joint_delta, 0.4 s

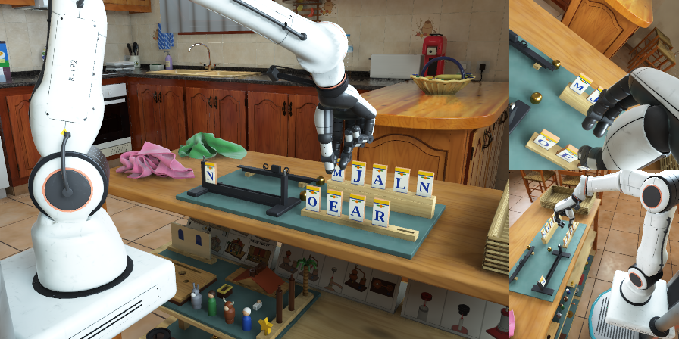R joints 40 4 111 25 47 -76, 544 -266 154, 1 1 -100, 100 0 1, 23, tips 21 44 177, 34 88 178, 9 89 178, -14 58 93, -30 55 84. Torso joints 395. Camera -351 -650 425, 79 54 -29, 56 -83 -1

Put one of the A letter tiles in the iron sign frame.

R553586457550491405499t499500500m500499500r500500500l500500500
